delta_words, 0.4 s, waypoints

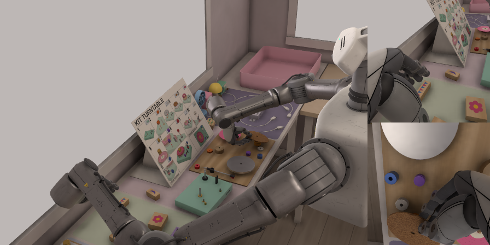R 230 1050 1618, 81 38 45, -33 93 -19, 0, tips 18 45 134, 26 60 135, 7 59 135, -11 46 60. L -265 948 1107, 48 86 16, 18 7 -98, 104, tips 9 10 133, 25 -112 135, 7 -113 135, -11 -113 131. Base. Camera 1114, -2 51 86, 100 5 0

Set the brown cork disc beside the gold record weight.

R right 2 down 1 away 1 cw 1t501511497i499494498m500496498r500499501 L right 0 B500500500
